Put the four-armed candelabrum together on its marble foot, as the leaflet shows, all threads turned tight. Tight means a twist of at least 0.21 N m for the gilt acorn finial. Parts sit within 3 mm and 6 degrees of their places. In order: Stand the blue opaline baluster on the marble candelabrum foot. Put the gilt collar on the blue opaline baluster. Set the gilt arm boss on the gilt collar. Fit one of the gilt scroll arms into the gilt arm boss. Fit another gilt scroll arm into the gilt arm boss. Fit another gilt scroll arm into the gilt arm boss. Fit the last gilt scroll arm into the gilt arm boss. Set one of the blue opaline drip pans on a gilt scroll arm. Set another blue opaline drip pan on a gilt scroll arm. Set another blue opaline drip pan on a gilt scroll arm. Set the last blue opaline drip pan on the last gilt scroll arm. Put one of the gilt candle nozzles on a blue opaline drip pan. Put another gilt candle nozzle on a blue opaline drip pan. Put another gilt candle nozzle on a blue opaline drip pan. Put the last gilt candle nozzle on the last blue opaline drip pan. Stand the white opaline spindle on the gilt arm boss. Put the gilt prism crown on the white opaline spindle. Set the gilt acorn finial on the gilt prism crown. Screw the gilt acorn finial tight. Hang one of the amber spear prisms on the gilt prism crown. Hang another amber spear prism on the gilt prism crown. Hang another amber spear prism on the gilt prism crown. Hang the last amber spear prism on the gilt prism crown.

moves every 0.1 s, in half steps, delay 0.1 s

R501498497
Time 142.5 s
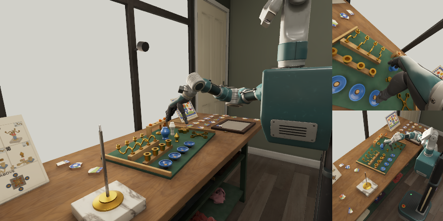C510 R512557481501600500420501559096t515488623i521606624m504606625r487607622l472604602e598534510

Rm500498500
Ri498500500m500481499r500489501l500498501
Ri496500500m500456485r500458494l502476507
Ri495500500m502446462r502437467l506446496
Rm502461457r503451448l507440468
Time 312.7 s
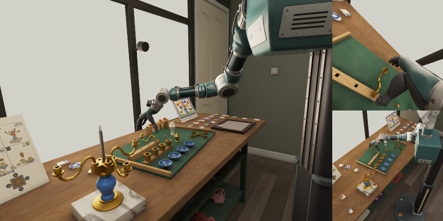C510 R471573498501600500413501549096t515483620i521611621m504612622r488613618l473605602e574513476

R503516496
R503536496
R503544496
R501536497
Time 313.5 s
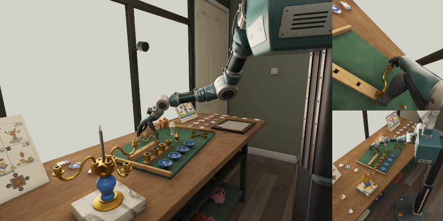C510 R471582498501600500413501549096t515483620i521611621m504612622r488613618l473605602e572516473

Rt500505503i500495503m500494503r500495503l499495503
Rt500510504i500489504m500489503r500489503
Rt500511504i500487503m500488502r500488502l500495503
Rt500502501i500499500m500501500r500495501l500501499
Rt500506502i500500501m500502500l500502499
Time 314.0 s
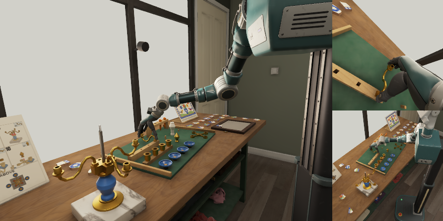C510 R471582498501600500413501549096t515489623i521602624m504603625r488601621l472599605e572516473

Rt500513503i499497502m501500500
Rt500515503i499493502m500497500
R502500499t500515503i499488503m500493501r500499500
Rt500517503i499488503m500491501r500495500l500496502
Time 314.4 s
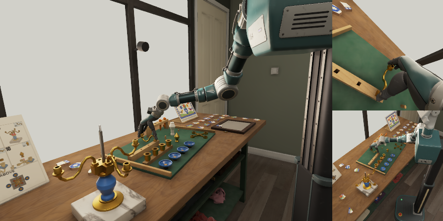C510 R472582498501600500413501549096t515491624i522603625m503605625r488601622l472601604e572516473

Rm501491501r500495500
hold
hold
R505496497505500506500
R506494495507498510500
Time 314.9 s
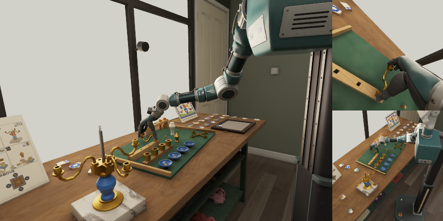C510 R472582498499600502413499549096t515491624i522602625m503604625r488597622l472597606e574516473

R506492495506498508500
R503492496502500504500
R501490497
R501484497
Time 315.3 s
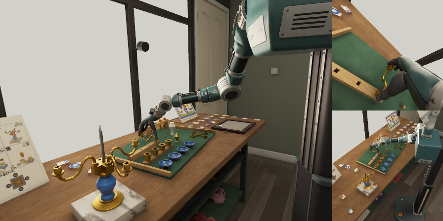C510 R472580498496600504413495548096t515491624i522602625m503604625r488597622l472597606e576516472

R501478497
R503476496
R504482498
hold
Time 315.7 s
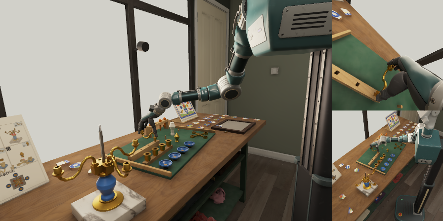C510 R472576498496600504413495548096t515491624i522601626m503604625r488597622l472597606e577515473

Ri497492502m503492501
hold
R501494497
R500476496
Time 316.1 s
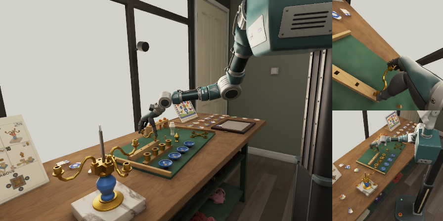C510 R472576498496600504413495548096t515491624i522601626m503605625r488597622l472597606e577515474

R500454491
R494438467
R486434439500502500500
R479442416500504500500
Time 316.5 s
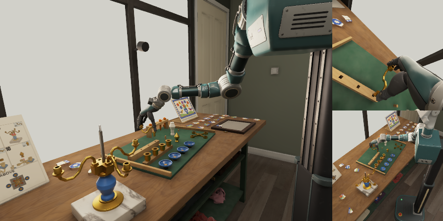C510 R470565492496600504413494549096t515491624i522600626m503605625r488597622l472597606e577515474

R474456403499506498500
R472464399499506498500
R472468399500504500500
R473472397498504501500e455520458
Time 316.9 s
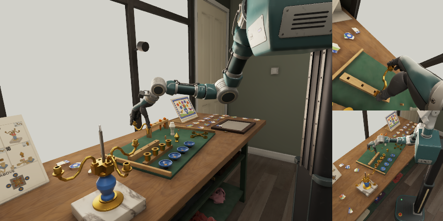C510 R464556471496600504415495552096t515491624i522600626m503605625r488597622l472597606e569520466

R473474397498506501500e452518455
R471474398500506500500
R472476395500504500500
R472478395500504500500i497494501m503491501
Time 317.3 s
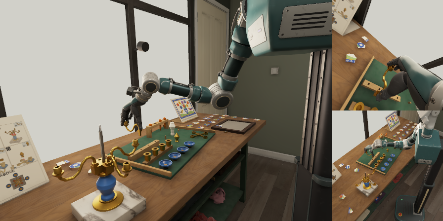C510 R457551449496600503417495556096t515491624i522600626m503605625r488597622l472597606e558524455

R472480395500504500500
R473480397498506501500
R472480395498506501500t500509501i501499500m498497500r500501500l500501499e442492449
R472482395500504500500t500505500i502500499e432476474
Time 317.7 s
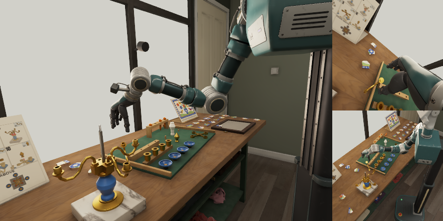C510 R450547427496600503420495559070t515508627i519589628m506596626r488597622l472597606e546525441

R473482397500504500500t500488497i502510497m498501499e431470473
R481488424497504499500i501512497m500501499l500501500e454482468
R492494463
R503498492500500500500
